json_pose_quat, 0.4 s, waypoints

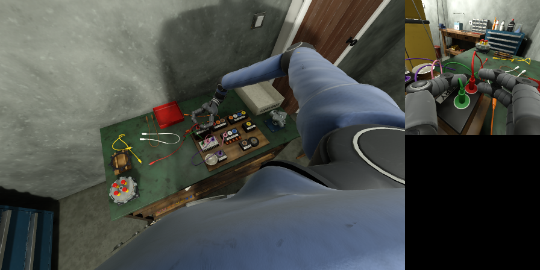R 652 -232 938, -48 84 -25, 87 50 2, 21, tips 0 -23 158, 15 20 160, -15 21 160. Base. Head -24 58. Camera 121 -36 1743, 48 -21 -85, -40 -92 0
{"arm": {"position": [0.652, -0.232, 0.938], "rotation": [0.525, -0.390, -0.688, -0.314], "gripper": 0.021, "thumb": [0.000, -0.023, 0.158], "index": [0.015, 0.020, 0.160], "middle": [-0.015, 0.021, 0.160]}, "base": [0.000, 0.000, 0.000], "head": [-0.411, 1.012]}

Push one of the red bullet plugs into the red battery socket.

{"arm": {"position": [0.657, -0.241, 0.958], "gripper": 0.022, "thumb": [0.000, -0.024, 0.158], "index": [0.015, 0.021, 0.160], "middle": [-0.015, 0.021, 0.161]}}
